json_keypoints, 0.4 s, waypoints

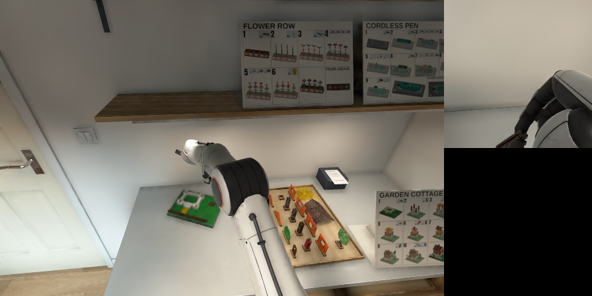R 821 122 122, 2 -3 -100, 75 -66 3, 2, tips 24 49 154, 26 81 156, 9 64 89, -15 61 79, -31 60 72. Base. Camera 32 149 823, 84 -7 -54, -9 -100 0
{"arm": {"points": [818.5, 125.2, 241.9, 812.5, 129.2, 121.7, 829.0, 114.8, 122.3], "thumb": [24.4, 49.2, 154.1], "index": [25.7, 81.1, 156.3], "middle": [9.1, 63.8, 89.3], "ring": [-14.6, 61.0, 79.3], "little": [-31.2, 59.8, 72.1]}, "base": [0.0, 0.0, 0.000]}

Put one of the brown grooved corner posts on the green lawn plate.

{"arm": {"points": [834.2, 240.3, 230.9, 828.5, 242.5, 110.6, 846.2, 233.1, 111.3], "thumb": [25.0, 55.7, 151.7], "index": [26.9, 74.2, 152.7], "middle": [9.1, 63.2, 89.6], "ring": [-14.6, 60.8, 79.3], "little": [-30.4, 59.3, 72.5]}, "base": [0.0, -0.1, 0.000]}
